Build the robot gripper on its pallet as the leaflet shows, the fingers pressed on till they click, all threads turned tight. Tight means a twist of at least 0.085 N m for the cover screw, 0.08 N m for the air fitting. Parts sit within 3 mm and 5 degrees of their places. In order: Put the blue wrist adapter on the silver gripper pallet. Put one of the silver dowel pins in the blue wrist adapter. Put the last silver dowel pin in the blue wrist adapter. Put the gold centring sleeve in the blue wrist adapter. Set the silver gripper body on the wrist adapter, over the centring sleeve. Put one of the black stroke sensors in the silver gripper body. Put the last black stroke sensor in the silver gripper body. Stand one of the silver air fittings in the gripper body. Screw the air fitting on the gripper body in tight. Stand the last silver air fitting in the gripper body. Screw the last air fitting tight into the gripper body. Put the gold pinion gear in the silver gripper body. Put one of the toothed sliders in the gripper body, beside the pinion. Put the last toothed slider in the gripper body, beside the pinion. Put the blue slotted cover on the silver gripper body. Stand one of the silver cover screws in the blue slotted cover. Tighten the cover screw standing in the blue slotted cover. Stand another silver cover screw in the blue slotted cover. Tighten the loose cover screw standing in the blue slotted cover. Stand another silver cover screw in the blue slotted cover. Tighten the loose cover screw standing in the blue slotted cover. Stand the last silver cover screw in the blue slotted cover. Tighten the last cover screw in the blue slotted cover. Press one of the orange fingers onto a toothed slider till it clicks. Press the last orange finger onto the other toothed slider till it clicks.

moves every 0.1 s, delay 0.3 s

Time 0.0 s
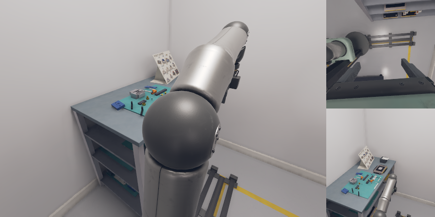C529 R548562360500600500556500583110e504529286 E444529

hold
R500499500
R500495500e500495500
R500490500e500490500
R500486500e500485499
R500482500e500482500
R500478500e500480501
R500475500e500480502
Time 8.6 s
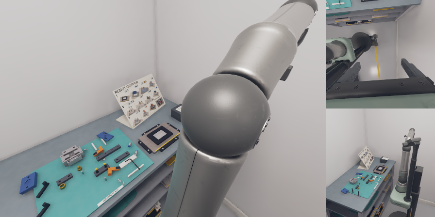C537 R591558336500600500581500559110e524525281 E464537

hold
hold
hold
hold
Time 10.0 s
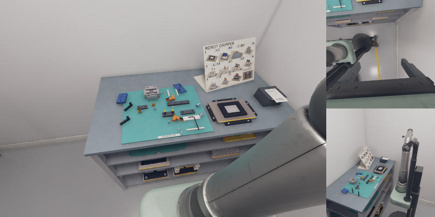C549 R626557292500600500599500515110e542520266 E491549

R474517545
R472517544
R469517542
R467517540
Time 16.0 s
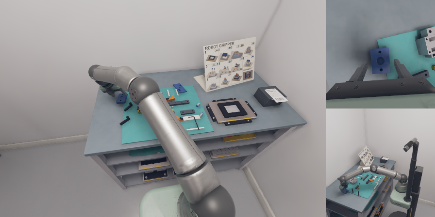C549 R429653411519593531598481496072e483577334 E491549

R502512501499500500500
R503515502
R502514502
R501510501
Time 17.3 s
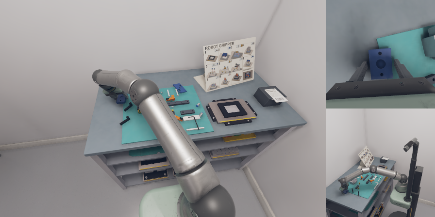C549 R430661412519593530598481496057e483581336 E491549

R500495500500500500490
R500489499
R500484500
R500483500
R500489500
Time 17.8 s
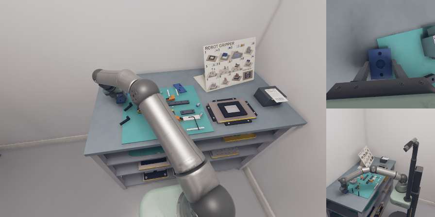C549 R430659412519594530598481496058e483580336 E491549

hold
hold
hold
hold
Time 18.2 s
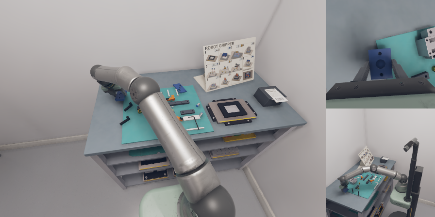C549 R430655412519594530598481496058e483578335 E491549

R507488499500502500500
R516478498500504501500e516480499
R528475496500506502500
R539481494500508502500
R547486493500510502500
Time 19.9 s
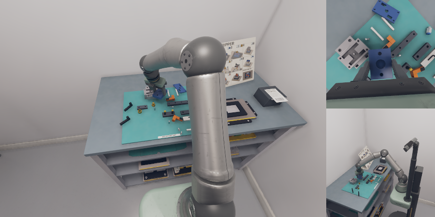C549 R502641402523595519581492442058e523541320 E491549

R552499492500512501500
R552500493500513501500
R552500493501513501500
R553500493501512501500
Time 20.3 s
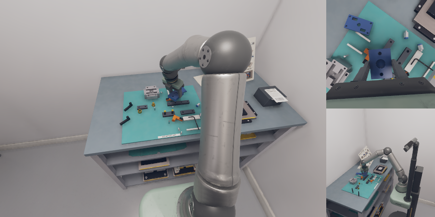C549 R523640399523596516571495430058e532536315 E491549

R553500492500512501500
R552501492501512500500
R552501492501513500500
R552501492501513500500e520501498
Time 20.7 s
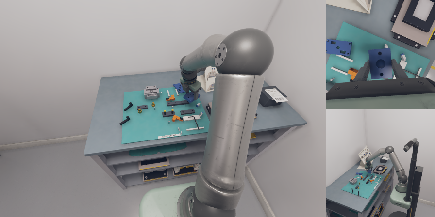C549 R546641395524596512556497417058e539535312 E491549

R553502493501512501500e521503500
R552504493501512501500e518504501
R551505493501512500500
R549505493501512499500
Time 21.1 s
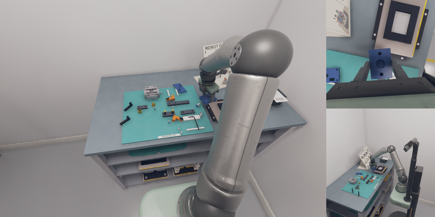C549 R573642391525596509537499407058e547535311 E491549

R545506493501510500500
R540509494501508500500
R534511495500506500500
R524514497500504500500
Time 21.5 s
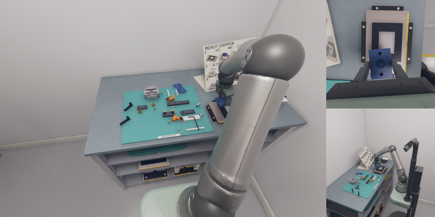C549 R591645389526596506523500403058e554538313 E491549

R515516498501503499500
R507515499
R501511499500500500500
R499506499
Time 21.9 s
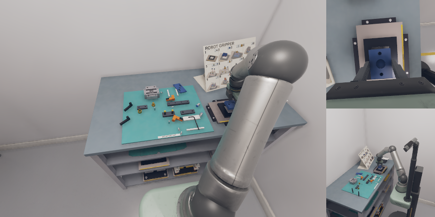C549 R603651387527596504515500401058e559542316 E491549

hold
hold
hold
hold
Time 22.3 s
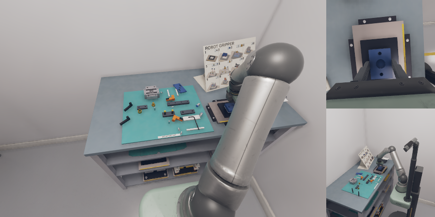C549 R603654387527596504515500401058e560543317 E491549

R501500501500500499500
hold
R501501501
R501503500
R500504500
R500504500
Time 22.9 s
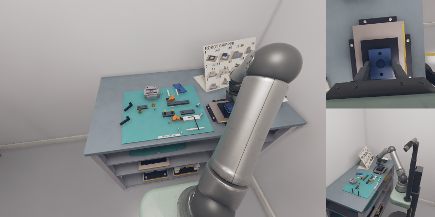C549 R603655387528596504515500401058e559544318 E491549

R500504500
R500502500
R500501500
hold
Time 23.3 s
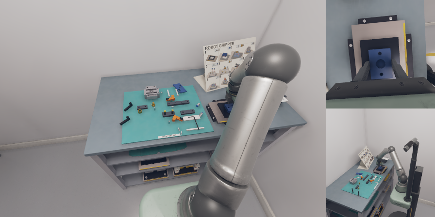C549 R603656387528596504515500401058e560544319 E491549

R500501500500500499500
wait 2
R500502500500500500510
R500502500500500500506
hold
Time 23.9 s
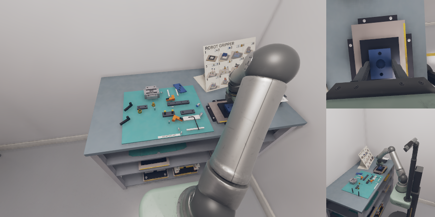C549 R603656387528596504515500401058e560544319 E491549

hold
R500498500
R499491500
R496482499500499500500
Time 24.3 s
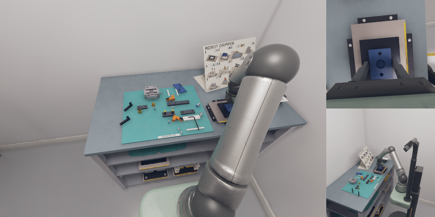C549 R603657387528596504515500401064e560545319 E491549

R488478497499497501500e496488486
R478478494498494502500e494486484
R467482491497491502500e489485484
R457487490496489503460
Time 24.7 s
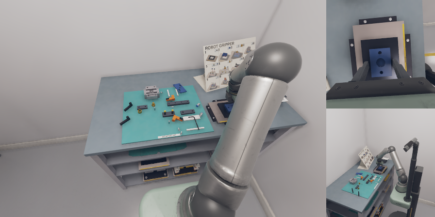C549 R602652387528596505516500401064e558541315 E491549

R452491489496488504460
R451494488496488504479
R451496487496488504500
R451498488497487504500
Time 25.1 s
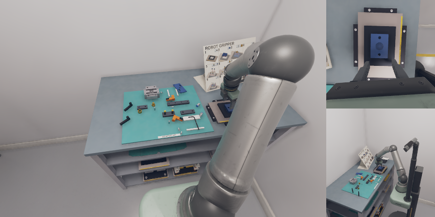C549 R586645383523597504530496405028e552535308 E491549

R451499488497487504500
R451499488497487505500
R451500488497487505500e493495492
R451501487497488504500e493496493
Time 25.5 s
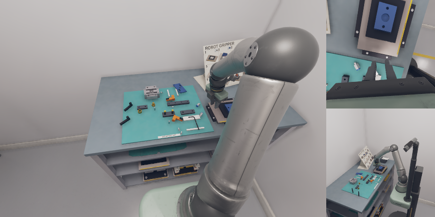C549 R564643378517598503549494413022e546531303 E491549

R451501487498488504500
R451501488498487505500
R452502488498487505500
R452504488498488504500
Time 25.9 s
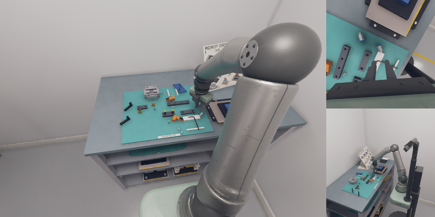C549 R542643372511599501565494424022e542528300 E491549

R456505489499489504500
R460506490499489504500
R467509492499491503500
R473511494500494502500
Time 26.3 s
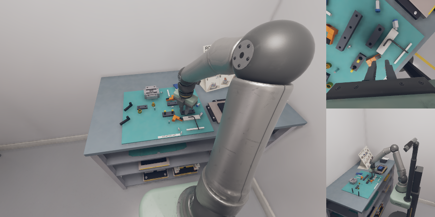C549 R519644366503600500580498440022e538528300 E491549

R483514496500497502500
R493516498
R499511500
hold
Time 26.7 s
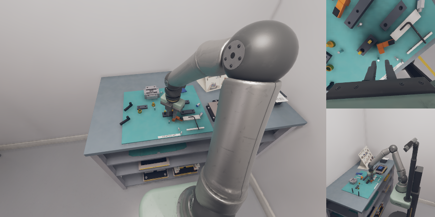C549 R507648363500600500585500448022e535529303 E491549

R500500499
hold
R500501500
R500507500
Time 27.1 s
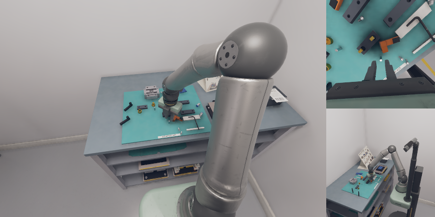C549 R506652363500600500585500448022e535530305 E491549

R500513500500501499500e502505511
R501514500e502506512
R501513500e501505509
R500511500e499505507
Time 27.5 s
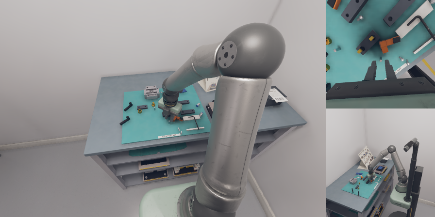C549 R507656363500600500585500447022e535532307 E491549

R500508500
R500504500
hold
hold
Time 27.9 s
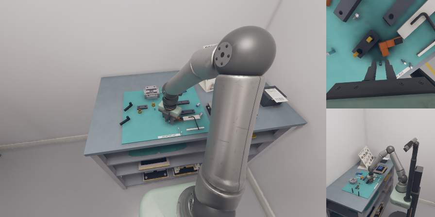C549 R507660363500600500585500447022e535533311 E491549

R500500500500500500478
hold
hold
hold
R500497500
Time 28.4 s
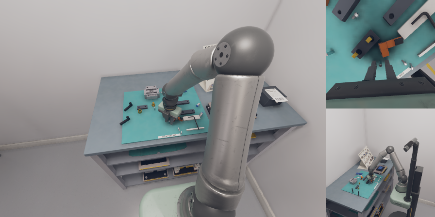C549 R507660363500600500585500447007e535534311 E491549

R500492500
R500487500
R500485500
R500487500
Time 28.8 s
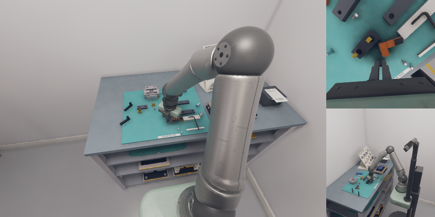C549 R507659363500600500585500447007e535533310 E491549

hold
hold
hold
R501486500
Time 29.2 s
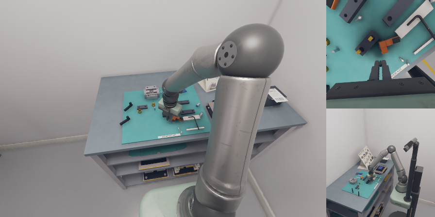C549 R507654363500600500585500447007e535531306 E491549

R503471501
R508461502
R515458504499501500500
R525459506
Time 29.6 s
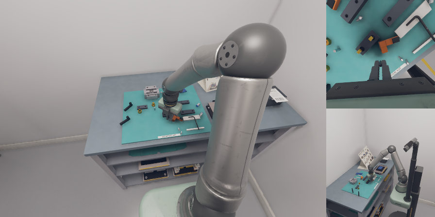C549 R507650363500600500585500447007e536529302 E491549

R535463508500501500500
R543471511
R547478512500501500500
R551485513
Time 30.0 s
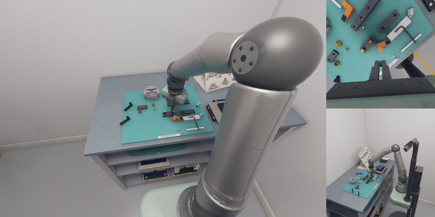C549 R518630366500600500584500446007e537524290 E491549

R552489513500501500500
R552493513500502499500
R552496513e520506509
R553498513
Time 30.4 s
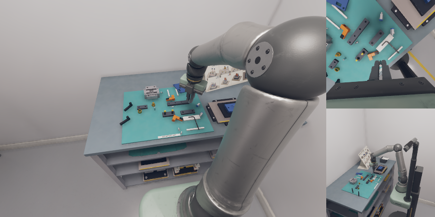C549 R537622370500600500584500445007e541524290 E491549

R554500513500501500500
R552502513
R552504513
R552507513500501499500
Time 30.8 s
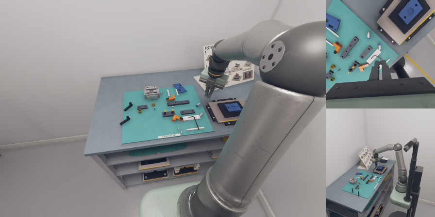C549 R560621376500600500583500444007e550528294 E491549

R552509513
R551513513501501500500
R549518511501502500500
R543525510
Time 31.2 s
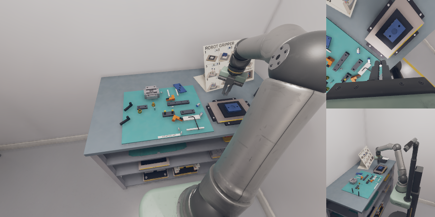C549 R586623383500600499582499443007e561534302 E491549

R535530509e525522515
R525533507
R516533504500501499500
R508530502
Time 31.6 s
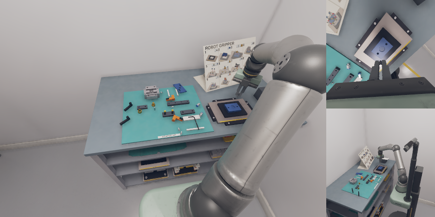C549 R604632387500600500581500442007e572543309 E491549

R503525501
R500519500501500500500
R500514500
R500507500
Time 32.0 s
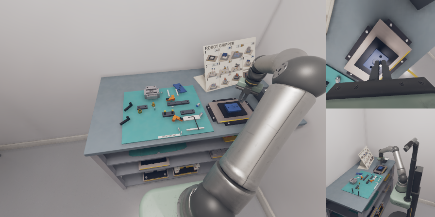C549 R610646388501600499581499441007e577550314 E491549

hold
hold
hold
R500502500
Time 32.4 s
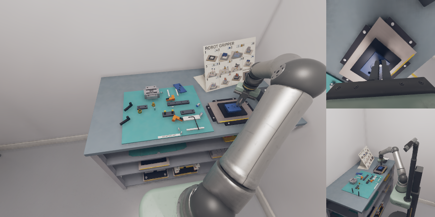C549 R610651388501600500581499441007e577551315 E491549

R500504500
R500504500
R500504500
R500504499
